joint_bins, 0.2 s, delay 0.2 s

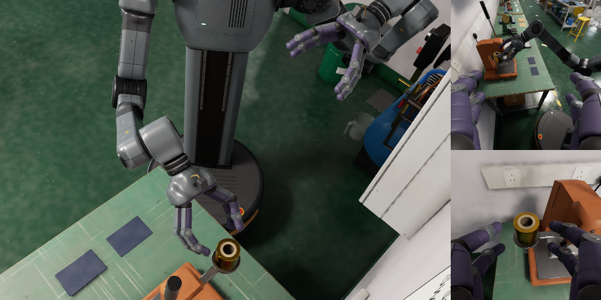R joints 22 8 -10 103 -144 73 -114, 726 9 323, 61 54 -58, 66 -75 1, 82, tips 22 -51 176, 22 50 176, -22 50 176, -22 -50 176. L joints -14 40 55 143 -72 94 -113, 367 228 538, 50 -68 -53, -81 -59 -1, 151, tips 22 88 176, 22 -88 176, -22 -88 176, -22 88 176. Torso joints 775. Camera 1161 -52 1257, -59 6 -80, -2 100 9

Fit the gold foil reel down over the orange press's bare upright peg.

121 134 135 148 134 140 134 156 128 126 128 128 130 128 128 130 128 128 126 128 128 128 128 128 128 128 128 255 128 128 128 128 128 128 128 128 128 128 128 128 128
